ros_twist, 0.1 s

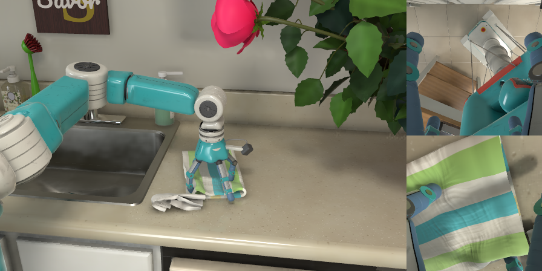R 75 -722 15, 0 -3 -100, 17 99 -3, 97, tips 0 -53 123, 92 0 112, 0 58 123, -96 0 109. L 288 -41 327, 0 0 -100, 0 -100 0, 126, tips 0 73 123, 73 0 123, 0 -73 123, -73 0 123. Camera -657 -147 578, 73 -54 -42, -60 -80 0

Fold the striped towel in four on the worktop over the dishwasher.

right_twist: {linear: {x: -0.050, y: -0.063, z: 0.001}, angular: {x: 0.00, y: 0.00, z: 0.00}}
right_gripper: {position: 0.093}
right_thumb: {thumb_x: 0.000, thumb_y: 0.000, thumb_z: 0.000}
right_index: {index_x: 0.000, index_y: 0.000, index_z: 0.000}
right_middle: {middle_x: 0.000, middle_y: -0.013, middle_z: 0.007}
right_ring: {ring_x: 0.000, ring_y: 0.000, ring_z: 0.000}
left_twist: {linear: {x: 0.000, y: 0.000, z: 0.000}, angular: {x: 0.00, y: 0.00, z: 0.00}}
left_gripper: {position: 0.126}
left_thumb: {thumb_x: 0.000, thumb_y: 0.000, thumb_z: 0.000}
left_index: {index_x: 0.000, index_y: 0.000, index_z: 0.000}
left_middle: {middle_x: 0.000, middle_y: 0.000, middle_z: 0.000}
left_ring: {ring_x: 0.000, ring_y: 0.000, ring_z: 0.000}
